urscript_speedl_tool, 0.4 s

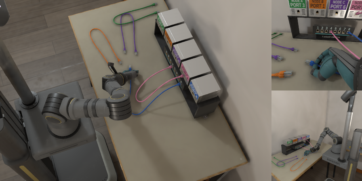R 5 1552 892, -4 74 67, 100 0 5, 0, tips 15 31 90, 16 46 92, 6 36 60. Base. Camera 2351, 2 89 45, 100 -2 0

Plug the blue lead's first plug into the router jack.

speedl(in_tool([0.024, 0.001, -0.027, 0.00, 0.00, 0.00]), a=5)
rq_move(255)
set_thumb([0.001, 0.005, -0.006])
set_index([0.002, -0.005, -0.006])
set_middle([0.000, 0.000, -0.007])
set_base([0.000, 0.000, 0.000])
